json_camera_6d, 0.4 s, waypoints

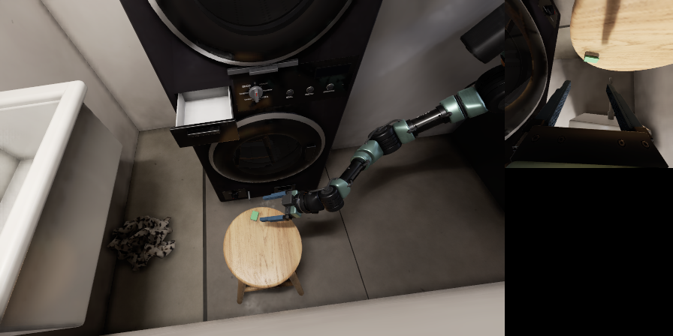R 45 144 838, -76 23 61, -15 85 -50, 70. Camera 1338, -8 -52 -85
{"arm": {"position": [0.045, 0.144, 0.838], "rotation": [0.634, 0.477, 0.609, -0.155, 0.850, -0.504], "gripper": 0.070}}

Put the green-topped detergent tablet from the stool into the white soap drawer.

{"arm": {"position": [0.046, 0.147, 0.843], "rotation": [0.633, 0.477, 0.609, -0.154, 0.850, -0.504], "gripper": 0.070}}
